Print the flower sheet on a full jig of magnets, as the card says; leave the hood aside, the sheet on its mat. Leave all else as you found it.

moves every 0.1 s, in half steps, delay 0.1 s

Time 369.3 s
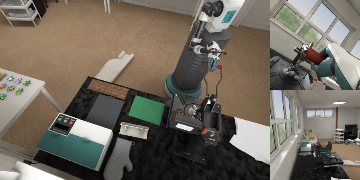C556 R652689424478565427480424438000t517547621i520555627m506546623r489544619l473588610e660724538

hold
hold
hold
hold
hold
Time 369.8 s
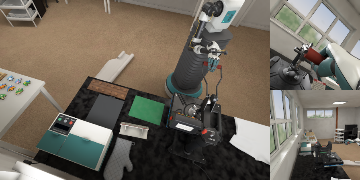C556 R652689424478565427480424438000t517547621i520555627m506546623r489544619l473588610e660724538

hold
hold
hold
hold
hold
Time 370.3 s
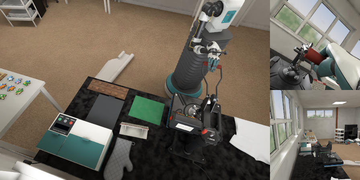C556 R652689424478565427480424438000t517547621i520555627m506546623r489544619l473588610e660724538

hold
hold
hold
hold
hold
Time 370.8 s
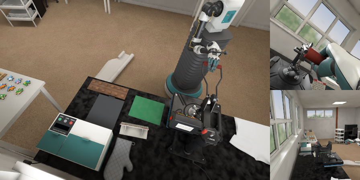C556 R652689424478565427480424438000t517547621i520555627m506546623r489544619l473588610e660724538

hold
hold
hold
hold
hold
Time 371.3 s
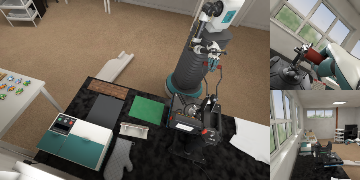C556 R652689424478565427480424438000t517547621i520555627m506546623r489544619l473588610e660724538

hold
hold
hold
hold
hold
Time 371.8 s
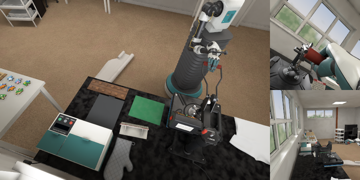C556 R652689424478565427480424438000t517547621i520555627m506546623r489544619l473588610e660724538

hold
hold
hold
hold
hold
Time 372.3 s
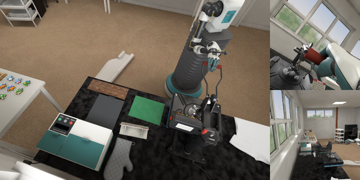C556 R652689424478565427480424438000t517547621i520555627m506546623r489544619l473588610e660724538

hold
hold
hold
hold
hold
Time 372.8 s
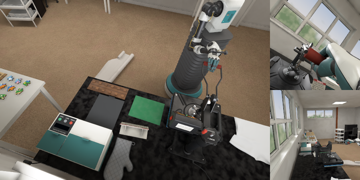C556 R652689424478565427480424438000t517547621i520555627m506546623r489544619l473588610e660724538

hold
hold
hold
hold
hold
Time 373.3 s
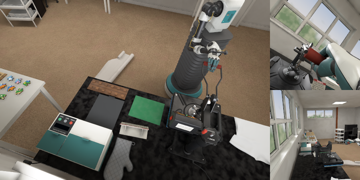C556 R652689424478565427480424438000t517547621i520555627m506546623r489544619l473588610e660724538

hold
hold
hold
hold
hold
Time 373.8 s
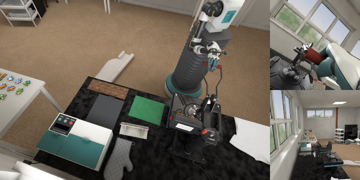C556 R652689424478565427480424438000t517547621i520555627m506546623r489544619l473588610e660724538

hold
hold
hold
hold
hold
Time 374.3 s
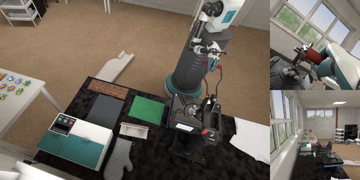C556 R652689424478565427480424438000t517547621i520555627m506546623r489544619l473588610e660724538

hold
hold
hold
hold
hold
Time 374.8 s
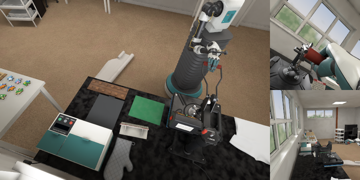C556 R652689424478565427480424438000t517547621i520555627m506546623r489544619l473588610e660724538

hold
hold
hold
hold
hold
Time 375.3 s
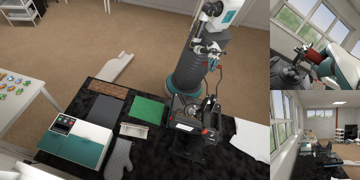C556 R652689424478565427480424438000t517547621i520555627m506546623r489544619l473588610e660724538

hold
hold
hold
hold
hold
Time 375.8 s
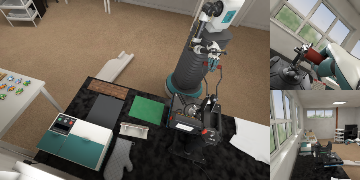C556 R652689424478565427480424438000t517547621i520555627m506546623r489544619l473588610e660724538

hold
hold
hold
hold
hold
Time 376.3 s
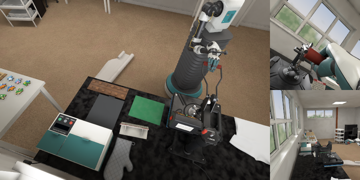C556 R652689424478565427480424438000t517547621i520555627m506546623r489544619l473588610e660724538

hold
hold
hold
hold
hold
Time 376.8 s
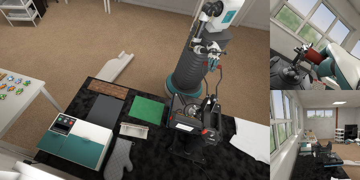C556 R652689424478565427480424438000t517547621i520555627m506546623r489544619l473588610e660724538

hold
hold
hold
hold
hold
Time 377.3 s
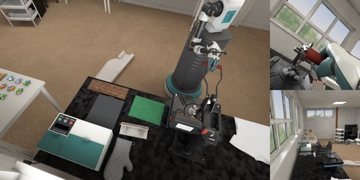C556 R652689424478565427480424438000t517547621i520555627m506546623r489544619l473588610e660724538

hold
hold
hold
hold
hold
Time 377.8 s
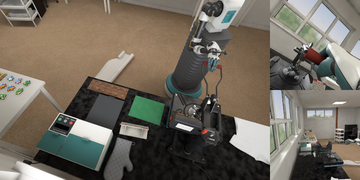C556 R652689424478565427480424438000t517547621i520555627m506546623r489544619l473588610e660724538

hold
hold
hold
hold
hold
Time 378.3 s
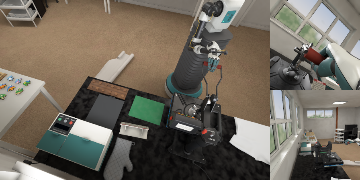C556 R652689424478565427480424438000t517547621i520555627m506546623r489544619l473588610e660724538

hold
hold
hold
hold
hold
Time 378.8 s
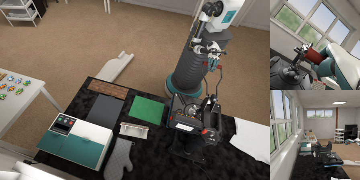C556 R652689424478565427480424438000t517547621i520555627m506546623r489544619l473588610e660724538

hold
hold
hold
hold
hold
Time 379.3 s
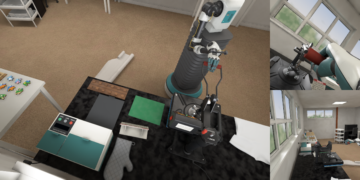C556 R652689424478565427480424438000t517547621i520555627m506546623r489544619l473588610e660724538

hold
hold
hold
hold
hold
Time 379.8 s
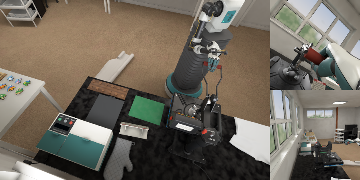C556 R652689424478565427480424438000t517547621i520555627m506546623r489544619l473588610e660724538

hold
hold
hold
hold
hold
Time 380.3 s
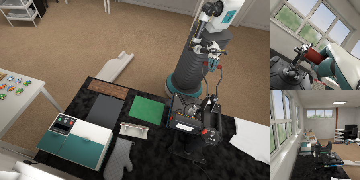C556 R652689424478565427480424438000t517547621i520555627m506546623r489544619l473588610e660724538

hold
hold
hold
hold
hold
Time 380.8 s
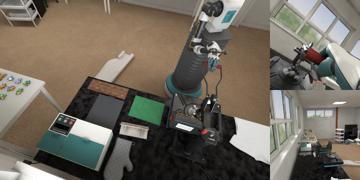C556 R652689424478565427480424438000t517547621i520555627m506546623r489544619l473588610e660724538

hold
hold
hold
hold
hold
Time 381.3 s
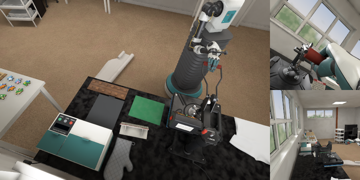C556 R652689424478565427480424438000t517547621i520555627m506546623r489544619l473588610e660724538

hold
hold
hold
hold
hold
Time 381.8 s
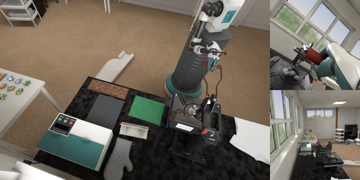C556 R652689424478565427480424438000t517547621i520555627m506546623r489544619l473588610e660724538

hold
hold
hold
hold
hold
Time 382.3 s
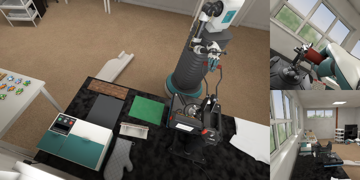C556 R652689424478565427480424438000t517547621i520555627m506546623r489544619l473588610e660724538

hold
hold
hold
R504498509
R504486509
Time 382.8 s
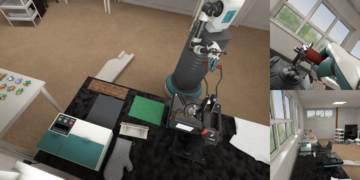C556 R652689424478565427480424438000t517547621i520554626m506546623r489544619l473588610e660724538

R504464507
R504442507
R504422507m499496498
R503422505
R501426502
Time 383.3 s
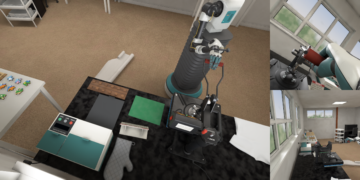C556 R651679423477564427481424439000t516545621i520553626m504544622r489544619l473588610e661722531

R500430500i499477489
R499422494t503522488
R496412488t503521489i498475489
R495406480t503521488i498476489
R494404474
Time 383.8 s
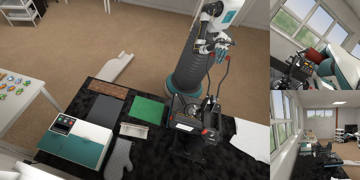C556 R650661418478565428480424438000t516549620i522556627m504544622r489544619l473588610e662714517

R491404469
R490404462t503519489
R489404454t503520489
R485406447i496478490
R482408437t503522488
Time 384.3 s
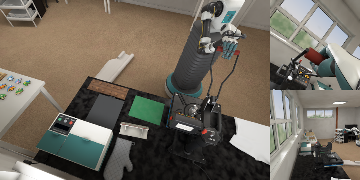C556 R645638404477566428480424438000t516548620i523553626m504543622r489544619l473588610e662693494

R480414432
R478420428
R476424425
R476432420
R477440422
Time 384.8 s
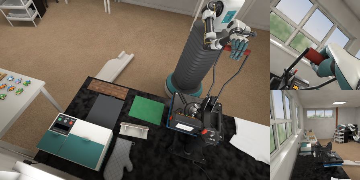C556 R639623385477565428481424438000t516548620i522553626m504543622r489544619l473588610e662675484

R481452434
R486462453t503517491i497483493
R495472480t501506497i499494498m500499499
Rt500499500i500501500m500501500r500501500
Rt500497500i500503500m500504500r500504500l500503499
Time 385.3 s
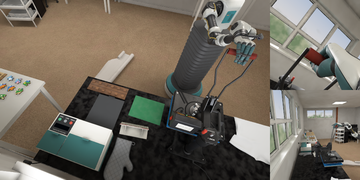C556 R635617371477564427481424438000t516546620i522554627m504543621r489544619l473588610e663658479

Rt500496500i500507501m499506501l500504499
Rt499479503i500516499m499520504r498524504l499512495
R502494504t498460503i499526498m499536505r499531503l499523487
Rt499452500i499528498m500534502r500534502l499525484
Rt499475500m501522500r500520500l501514490
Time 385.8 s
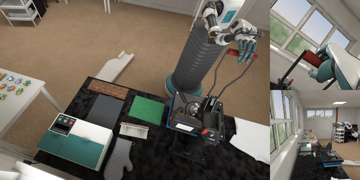C556 R635615372477564426481423439041t515517624i522576626m503571626r487571623l471607601e663657479

Rt500496500m501513499r500512499l500504497
R503496505t501506501r500507499l500497502
R506488513t500504501l500494504
R509478522l500493505
R513468536
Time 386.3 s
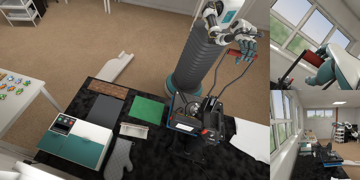C556 R635614373477564427481423439070t515504625i521589625m504589625r488589622l472610597e663657479

R516460546l500494505
R518456549l500492505
R518456549l500494504
R514462542l500493504
R511472530l500493503
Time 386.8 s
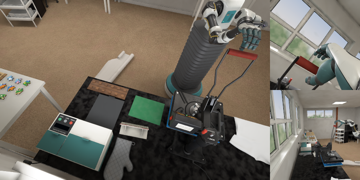C556 R639604384477564426481423439070t515504625i521589625m504589625r488590622l471600605e665657479

R506484517l501493503
R502492508l501495502
hold
Rl500498501
hold
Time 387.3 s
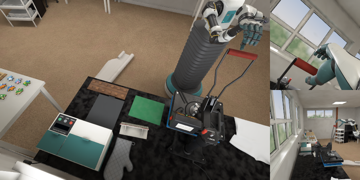C556 R639603386477564427481423439070t515504625i521589625m504589625r488590622l472592608e665656479

hold
hold
R504494504
hold
hold
hold
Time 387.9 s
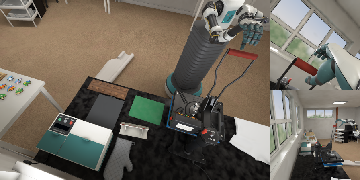C556 R640602386477564427481423439070t515504625i521589625m504589625r488590622l472592608e665656479

R514498515498506496500t500510499i500488500m500488500r500488500l500488501
R530500530497514490500
R549510541497522484500t500510500i500494500m500494500r500495500l500496500
R560524544495528480500t500504500i500497500m500497500r500497500l500499499
R561544539494532478500m500499500
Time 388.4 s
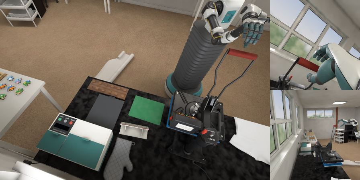C556 R648605393474564428465424445049t515515624i521579625m504579625r488580622l472582609e675661480

R557560530496532478500t501512498i500492499m500495499r500498500
R552574519497532477500t500504500i500497500m500499500
R549584509499532476500t500499500i500501500
R549594505499532476500
R550598502497530477500
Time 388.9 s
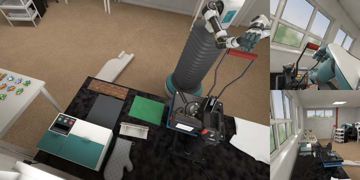C556 R661625397468569435436433461043t515518624i521576625m504577625r488578622l472580609e689672486

R547598501498530479500
R547600499497530479500
R545602500497530479500
R546600502497530479500
R545598505495530480500
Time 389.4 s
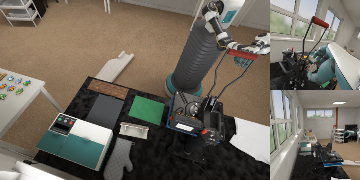C556 R672652397465573442417446483045t515517624i521577625m504577625r488578622l472580609e697679492

R543598506494528483500
R537580506496522487500
R526554507497516490500
R514526506499508494500
hold
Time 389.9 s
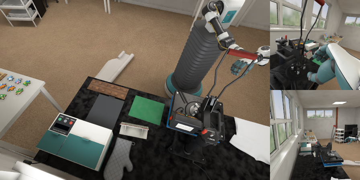C556 R679670398462575446411455500045t515517624i521577625m504577625r488578622l472580609e701680494

R502498504499500498500
hold
hold
B501499500
B505497500
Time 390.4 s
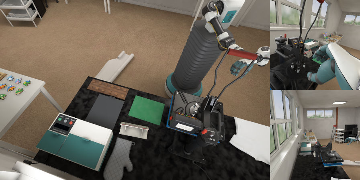C556 R680671398463575445410456500045t515517624i521577625m504577625r488578622l472580609e701681494

B511495500
B517492500
B523488500
B528486499
R498498496 B533484499
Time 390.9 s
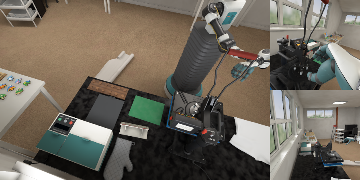C556 R677671390463575445410456500045t515517624i521577625m504577625r488578622l472580609e699680487

B536482500
B539480500
B542478499
B544477499
B546477500
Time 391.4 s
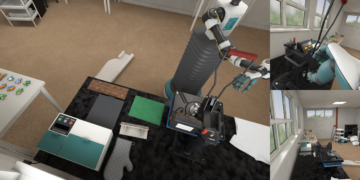C556 R670671366463575446410456501045t515517624i521577625m504577625r488578622l472580609e692680465

B546478500
B545478499
B544478499
B542478500
B539480500
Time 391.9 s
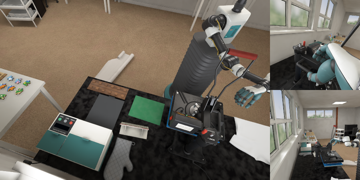C556 R662671337463575446410456501045t515517624i521577625m504577625r488578622l472580609e684680433

B536481499
B532484499
B528486500
B522489500
B516492500
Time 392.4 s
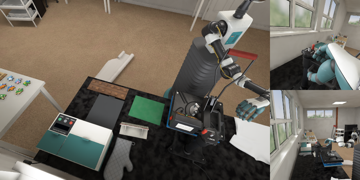C556 R657671319462575446410456501045t515517624i521577625m504577625r488578622l472580609e679681415

B511495500
B506497500
hold
hold
R495514512498506496500
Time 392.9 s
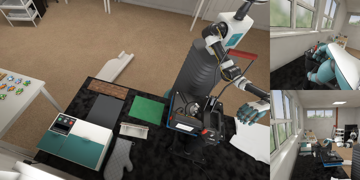C556 R656671316462575446410456501045t515517624i521577625m504577625r488578622l472580609e678681412

R490536521498514492500
R482562531497522486500
R478578540497526481500
R471580541496528479500
R469574536496528479500
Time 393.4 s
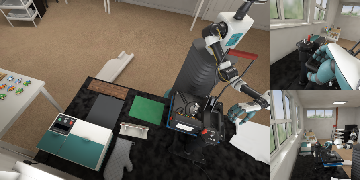C556 R652685323463578450407466516045t515517624i521577625m504577625r488578622l472580609e677686414

R461558520497520486500
R454544503498510492500
R455536491
R463534485500502500500
R475532486
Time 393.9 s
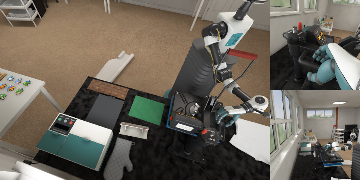C556 R640700324464581453407475529045t515517624i521577625m504577625r488578622l472580609e669692415

R484526486
R490520489
R494512492
hold
hold
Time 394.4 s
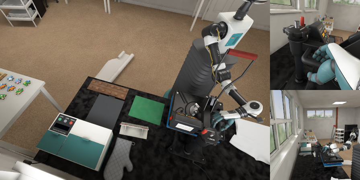C556 R637706321463580453408475529045t515517624i521577625m504577625r488578622l472580609e667691414

R502496504
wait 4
R502496499
hold
hold
hold
